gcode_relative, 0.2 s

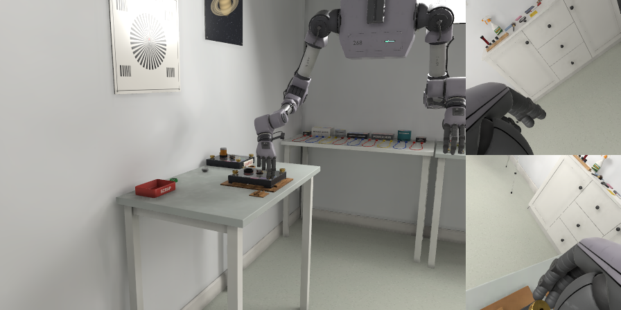R 329 -348 60, 0 -2 -100, 88 48 -1, 25, tips 15 27 125, 22 66 125, 5 67 125, -11 40 65, -27 38 59. L 309 280 215, 0 0 -100, -100 0 0, 96, tips 15 12 123, 26 -105 124, 5 -107 125, -16 -106 122, -40 -102 103. Base. Camera 1770 181 434, -88 -43 -19, -43 90 0

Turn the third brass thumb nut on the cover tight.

T1 G91 G1 X-0.7 Y-0.1 Z0.0 A0.2 B0.5 C24.1 S24.6
